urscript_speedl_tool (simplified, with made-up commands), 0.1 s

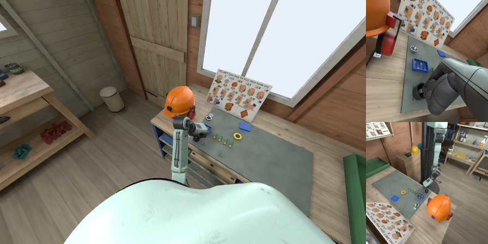R 96 711 441, 0 100 0, 91 0 41, 0, tips 27 52 97, 23 56 149, 8 52 90, -14 48 80. Base. Head -36 52. Camera 780, 0 78 62, 100 0 0

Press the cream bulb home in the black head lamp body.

speedl(in_tool([-0.001, 0.000, 0.042, 0.00, 0.00, 0.00]), a=5)
rq_move(255)
set_thumb([0.000, 0.000, 0.000])
set_index([0.000, 0.000, 0.000])
set_middle([0.000, 0.000, 0.000])
set_ring([0.000, 0.000, 0.000])
set_base([0.000, 0.000, 0.00])
set_head([0.00, 0.00])
